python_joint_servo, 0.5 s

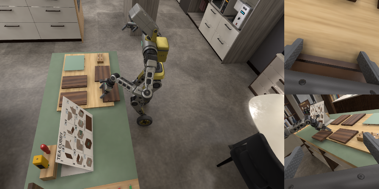R joints -43 34 70 137 -36 75 -44, 235 -279 1113, 49 87 -7, 85 -49 -18, 110. L joints 9 68 -15 121 -136 70 46, 453 365 895, 57 8 -82, 14 -99 0, 100. Torso joints 400. Base. Camera 269 1296 2019, -11 -63 -77, -99 5 11
right.servo_j([-0.748, 0.597, 1.222, 2.383, -0.632, 1.315, -0.770])
right.gripper.move(0.110)
left.servo_j([0.152, 1.187, -0.268, 2.113, -2.374, 1.225, 0.795])
left.gripper.move(0.100)
torso.move(0.400)
base.move(0.000, 0.000, 0.000)

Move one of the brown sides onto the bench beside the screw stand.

right.servo_j([-0.749, 0.597, 1.223, 2.384, -0.631, 1.314, -0.769])
left.servo_j([0.410, 1.224, -0.220, 2.148, -2.157, 1.466, 0.744])
